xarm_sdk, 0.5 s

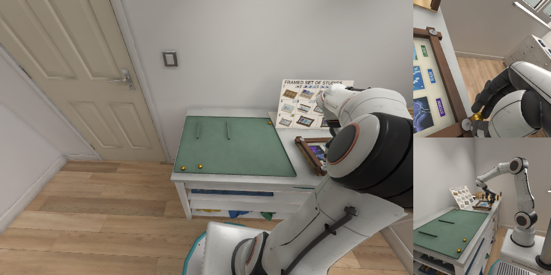R 448 -327 106, -1 1 -100, -62 -78 0, 12, tips 21 49 177, 34 81 178, 9 83 178, -14 61 80, -31 59 72. Base. Camera 21 167 609, 70 10 -71, 15 -99 0
arm.set_servo_cartesian([448.3, -326.7, 105.6, 180.0, 0.8, -38.6])
arm.set_gripper_position(74)
arm.move_thumb(21.1, 49.0, 176.8)
arm.move_index(34.1, 81.3, 177.5)
arm.move_middle(8.6, 83.1, 178.5)
arm.move_ring(-14.0, 60.8, 79.6)
arm.move_little(-31.0, 59.3, 72.4)
base.move(0.0, 0.0, 0.0)

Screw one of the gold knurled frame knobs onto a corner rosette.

arm.set_servo_cartesian([447.9, -324.8, 107.1, 180.3, 0.2, 15.7])
arm.set_gripper_position(0)
arm.move_thumb(21.3, 60.0, 173.3)
arm.move_index(33.0, 77.0, 176.4)
arm.move_middle(9.0, 76.6, 175.9)
arm.move_ring(-14.3, 60.8, 79.5)
arm.move_little(-30.3, 58.9, 73.0)
base.move(0.0, 0.2, 0.0)
